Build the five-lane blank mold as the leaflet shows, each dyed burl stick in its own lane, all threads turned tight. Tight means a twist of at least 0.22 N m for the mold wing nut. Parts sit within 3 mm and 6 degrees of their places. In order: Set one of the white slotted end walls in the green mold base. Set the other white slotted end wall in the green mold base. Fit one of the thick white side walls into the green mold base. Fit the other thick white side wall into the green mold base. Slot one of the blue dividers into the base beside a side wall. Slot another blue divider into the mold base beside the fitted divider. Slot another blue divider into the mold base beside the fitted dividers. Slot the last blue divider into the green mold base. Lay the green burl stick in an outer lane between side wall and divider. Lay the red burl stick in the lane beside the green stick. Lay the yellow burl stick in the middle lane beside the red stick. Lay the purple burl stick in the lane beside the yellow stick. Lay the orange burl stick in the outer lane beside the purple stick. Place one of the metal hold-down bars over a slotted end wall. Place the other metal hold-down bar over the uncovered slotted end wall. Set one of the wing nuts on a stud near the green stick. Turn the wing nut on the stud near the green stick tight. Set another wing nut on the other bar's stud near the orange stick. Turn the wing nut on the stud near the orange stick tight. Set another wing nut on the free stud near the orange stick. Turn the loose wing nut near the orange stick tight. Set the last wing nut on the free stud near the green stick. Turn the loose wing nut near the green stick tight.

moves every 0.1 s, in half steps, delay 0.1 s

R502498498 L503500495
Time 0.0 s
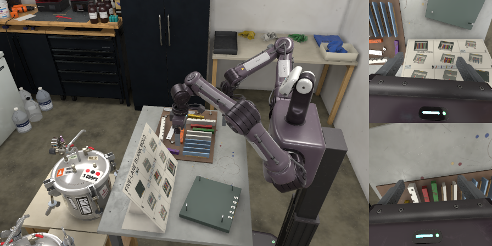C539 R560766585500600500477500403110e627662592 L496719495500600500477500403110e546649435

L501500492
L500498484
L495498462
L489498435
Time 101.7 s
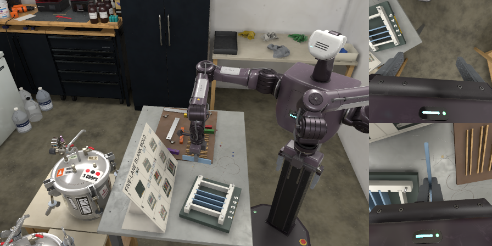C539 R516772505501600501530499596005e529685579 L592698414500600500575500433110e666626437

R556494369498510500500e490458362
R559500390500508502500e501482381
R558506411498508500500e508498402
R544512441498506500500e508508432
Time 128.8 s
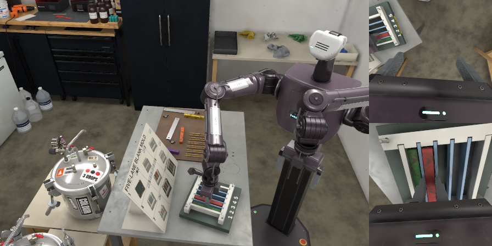C539 R525781455500600500538500592018e533682523 L592698414500600500575500433110e666626437

hold
R504498501498500500511
hold
R502498502
hold
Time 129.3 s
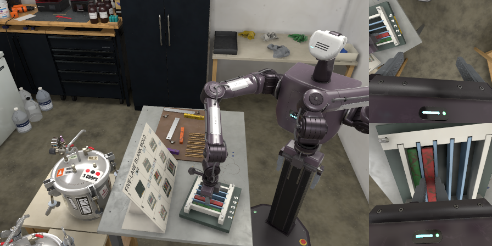C539 R526781455500600500538500592020e532682524 L592698414500600500575500433110e666626437

hold
hold
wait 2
R502496502
R502494502
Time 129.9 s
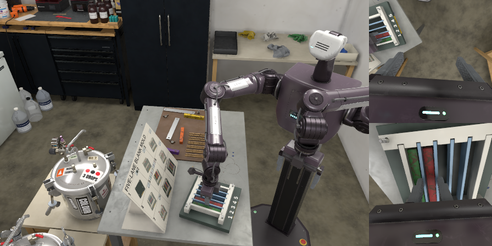C539 R526781455500600500538500592029e532682523 L592698414500600500575500433110e666626437

R502492502
R502490502
R503492504
R503494510500500500503
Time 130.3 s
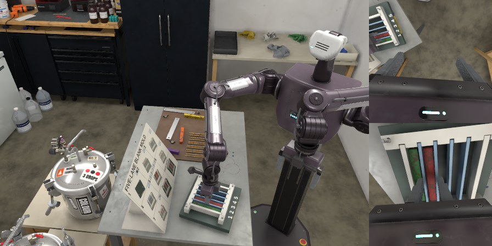C539 R525779455500600500538500592029e532681524 L592698414500600500575500433110e666626437

R501492524
R500488542
R498482571500498500500
R496478600e478478584
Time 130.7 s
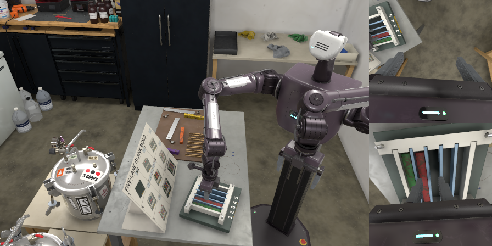C539 R525778461500600500538500593032e530680529 L592698414500600500575500433110e666626437

R494480624500498500500
R494486640502496500500
R493492649
R493498647500498500500
